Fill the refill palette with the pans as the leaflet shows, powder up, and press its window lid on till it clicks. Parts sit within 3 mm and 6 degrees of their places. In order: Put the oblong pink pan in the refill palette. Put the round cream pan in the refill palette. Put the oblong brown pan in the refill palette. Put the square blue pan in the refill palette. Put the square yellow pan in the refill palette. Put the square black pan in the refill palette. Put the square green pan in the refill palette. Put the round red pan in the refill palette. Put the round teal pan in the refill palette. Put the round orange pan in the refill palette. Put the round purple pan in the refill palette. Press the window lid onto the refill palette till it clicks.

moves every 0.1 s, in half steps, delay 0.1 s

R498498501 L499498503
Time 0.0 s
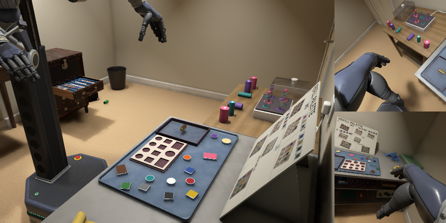C526 R389569454545589496556469423096t515488623i521606624m504606625r487607622l472604602e339575538 L485548514499597477426484435096t515512623i521394624m504394625r487393622l472396602e456491586

B503502500
B511505500
R501500504 L501500502 B521510500
B531516500
B540521500
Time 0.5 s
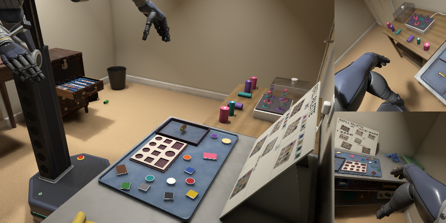C526 R394569455545589496556468423096t515488623i521606624m504606625r487607622l472604602e344575538 L491547515499597477426485435096t515512623i521394624m504394625r487393622l472396602e461491586

B547524500
B551525499
B552526499
B552526500
B549524500
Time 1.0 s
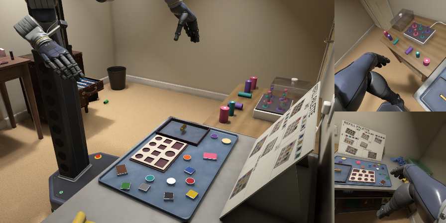C526 R426569458545589496556469423096t515488623i521606624m504606625r487607622l472604602e373575541 L522548518499597477426484435096t515512623i521394624m504394625r487393622l472396602e489491589

R494498502 B544522500
B537519500
B528514500
B518509500
B508504500
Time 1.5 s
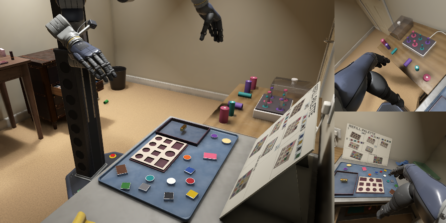C526 R449569461544590496556469423096t515488623i521606624m504606625r487607622l472604602e398575544 L546548521498597477426484435096t515512623i521394624m504394625r487393622l472396602e514491592

hold
hold
hold
hold
hold
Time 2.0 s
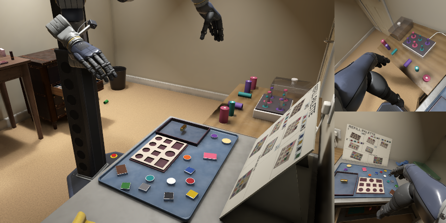C526 R448569461545589496556469423096t515488623i521606624m504606625r487607622l472604602e400575544 L545547521499597477426484435096t515512623i521394624m504394625r487393622l472396602e516491592

hold
hold
hold
hold
hold
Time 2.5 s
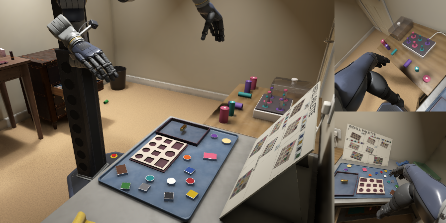C526 R449569461545589496556469423096t515488623i521606624m504606625r487607622l472604602e400575544 L546547521499597477426484435096t515512623i521394624m504394625r487393622l472396602e516491592

R501506502e499506498 L501506502e499508498
R501516502e499518498 L499518503e499518498
R498528501e499532498 L498530501e499532498
R496540501e498538501 L498538501e499540498
R496550501e496538508 L496548501e502548499
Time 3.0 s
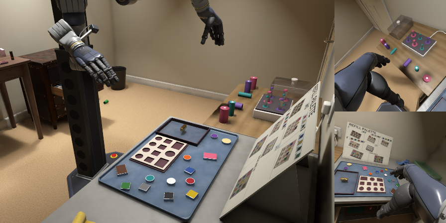C526 R449574461545589496556469423096t515488623i521606624m504606625r487607622l472604602e400578544 L546553521499597477426484435096t515512623i521394624m504394625r487393622l472396602e516495592

R499548503e498538507 L497548503e502548499
R499542503e501540502 L499542503e500542500
R498542501e498540501 L499540503e499542498
R498538501e499540498 L498538501e499540498
R499536503e499540498 L498538501e499540498
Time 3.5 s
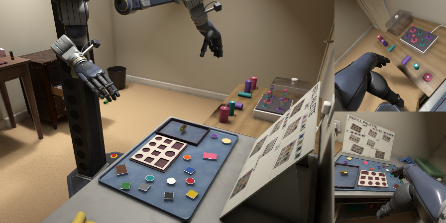C526 R449587461545589496556469423096t515488623i521606624m504606625r487607622l472604602e399589546 L546565521499597477426484435096t515512623i521394624m504394625r487393622l472396602e517507592

R499538503e499540498 L498538501e499540498
R498538501e499542498 L499538503e500540500
R498536501e501542496 L499536503e500540500
R499538503e501542497 L499536503e500540500
R499540503e500542500 L498540501e499542498
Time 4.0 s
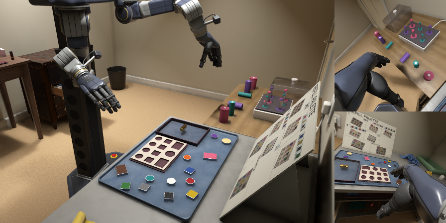C526 R449597461545589496556469423096t515488623i521606624m504606625r487607622l472604602e399600546 L546576521499597477426484435096t515512623i521394624m504394625r487393622l472396602e517518592

R498540501e499542498 L498540501e499542498
R498534501e502544493 L498534501e500538500
R498524501e504544488 L499522503e498530501
Re503524491
hold
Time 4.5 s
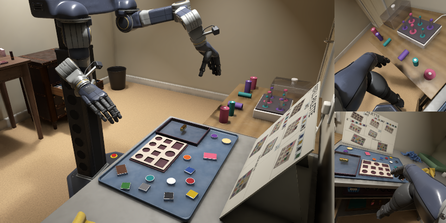C526 R449607461545589496556469423096t515488623i521606624m504606625r487607622l472604602e400612544 L546585521499597477426484435096t515512623i521394624m504394625r487393622l472396602e516528592

hold
hold
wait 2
Ri499500500m500495500r500499500
Ri497500500m500471496r500482501l500495503
Ri495500500m501446477r501452490l503467506
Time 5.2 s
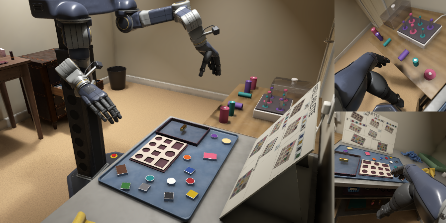C526 R449606461545589496556469423096t515488623i521606624m504605625r487607622l472604602e400612544 L546585521499597477426484435096t515512623i521394624m504394625r487393622l472396602e516529592

Ri495500500m502446460r502437461l507440489
Rm502467455r502454449l507441460
Rm501489470r502480458l502468454
Rm500499488r501497482l501494468
Rm500499496l501501491
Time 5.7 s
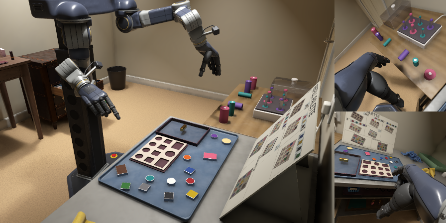C526 R449606461545589496556469423072t515488623i515605624m506544578r490540574l478537572e400612544 L546585521499597477426484435096t515512623i521394624m504394625r487393622l472396602e516529592

Rr500501496l501501496
Rr500501496
Rr500500498l500500498
Rr500500499l500500499
Rr500500499
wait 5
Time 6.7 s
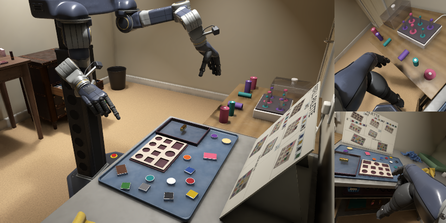C526 R449606461545589496556469423072t515488623i515605624m506543574r490540566l479539560e400612544 L546585521499597477426484435096t515512623i521394624m504394625r487393622l472396602e516529592

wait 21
R523500492502506499500t500502501i500494502
R549500484506514498500t500510502i500484502
R570500475509518497500t500512501i500484501
R583502470509522497500t500513501i500488500
R589502469509524495500t500509500i500491499 L498500501
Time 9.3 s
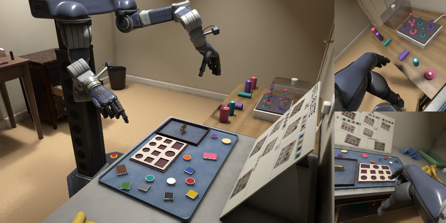C526 R461607456545589496547473416055t515496624i515589626m506543574r490540566l479539560e399615538 L546585521499597477426484435096t515512623i521394624m504394625r487393622l472396602e516529592

R589500469509524495500i500488500
R589502469509524497500t500503498i500488500
R589504469509524497500t500508499i500495500
R587504469509524495500t500511500i500496500
R587504469509524495500t500512500
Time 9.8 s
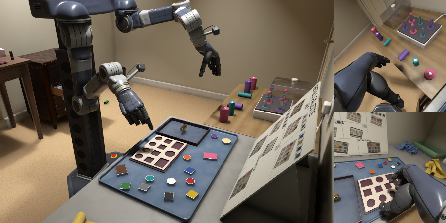C526 R487608447547588494526480406037t515508624i515577625m506543574r490540566l479539560e407619515 L546585521499597477426484435096t515512623i521394624m504394625r487393622l472396602e516529592

R587506469509524497500t500502500i500496500
R587508469509524497500t501513498i502484497m500500498r500500498l500500498
R587510469509524495500t500503500i499500500m500501500r500501500l501500500
R587512471511524494500t500512498i500491498m500500499r500500499l500500499
R585516472511524496500t499498501i498508501m500500501r500500501l500500501
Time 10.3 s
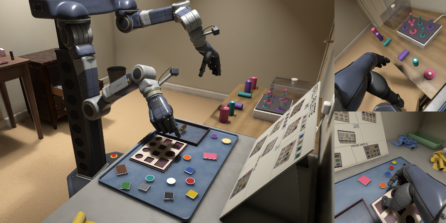C526 R511611438548587492503489401020t516521624i516568625m506544573r490540565l479539559e425616498 L546585521499597477426484435096t515512623i521394624m504394625r487393622l472396602e516529592

R583520470509524497500i500505501
R577524472507522496500
R568528475507518496500e553466474
R547532484506512498500
R527532491504508499500
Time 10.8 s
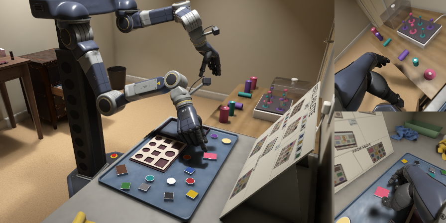C526 R533618430549587489483497401024t515520625i516574626m506543574r490540566l478539559e443606489 L546585521499597477426484435096t515512623i521394624m504394625r487393622l472396602e516529592

R509522497
hold
hold
hold
hold
hold
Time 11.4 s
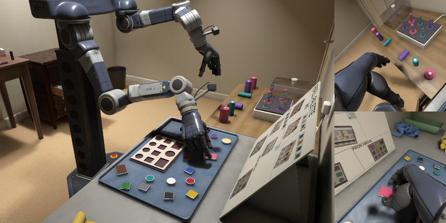C526 R535622429549587489481498402024t515520625i516574626m506543574r490540566l478539559e445605488 L546585521499597477426484435096t515512623i521394624m504394625r487393622l472396602e516529592

hold
R497496503
hold
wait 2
R501512504
R502524506
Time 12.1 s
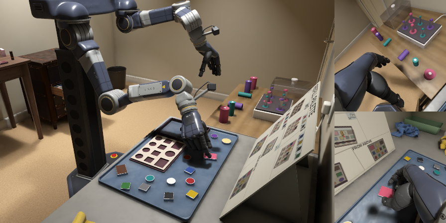C526 R535622430549587489481498402024t515520625i516574626m506543574r490540566l478539559e445605488 L546585521499597477426484435096t515512623i521394624m504394625r487393622l472396602e516529592

R501522504
R499512503499500498500
R499504503
R499502503
hold
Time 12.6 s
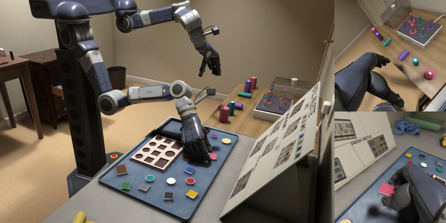C526 R536626430549586489481498402024t515520625i516574626m506543574r490540566l478539559e444606489 L546585521499597477426484435096t515512623i521394624m504394625r487393622l472396602e516529592

hold
Rt499501500i499499500
R499500503
Rt500506500i500494500
Ri500493500
R498500501
Rt499505500i500493500
Rt499503499i500495499
Rt499504499m500500498r500500498l500500498
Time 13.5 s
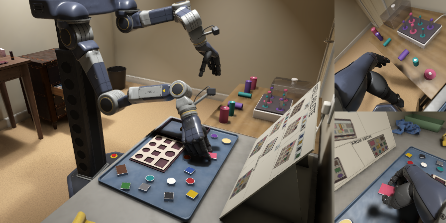C526 R536626430550586489481499402017t516524625i515568626m506543574r490540566l478539559e444606489 L546585521499597477426484435096t515512623i521394624m504394625r487393622l472396602e516529592

R496492501500498500500m500500497r500500497
R491478503500490500500l501500497
R484470508500480500500m500500497r500501498
R476474510500472500500
R473480513500466500500
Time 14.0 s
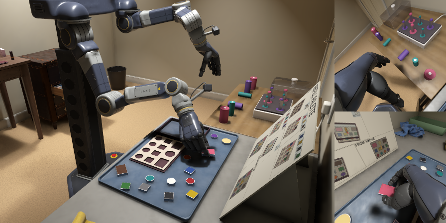C526 R533622431550586495491499400016t515524625i515567626m506543570r490541563l479539556e442607489 L546585521499597477426484435096t515512623i521394624m504394625r487393622l472396602e516529592

R472484511500466500500
R474488511499466498500
R475492513499464498500
R473492513500464500500
R472494511500466500500
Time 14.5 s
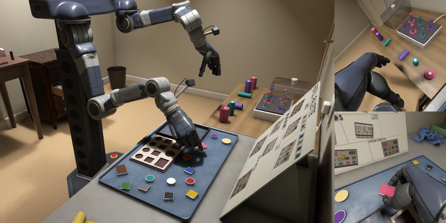C526 R526619435549586511524498403016t515524624i515567626m506543570r490541563l479539556e433611490 L546585521499597477426484435096t515512623i521394624m504394625r487393622l472396602e516529592

R475496513500466500500
R475496513500464500500
R475498513500464500500
R475500513500466500500
R475500513500466500500
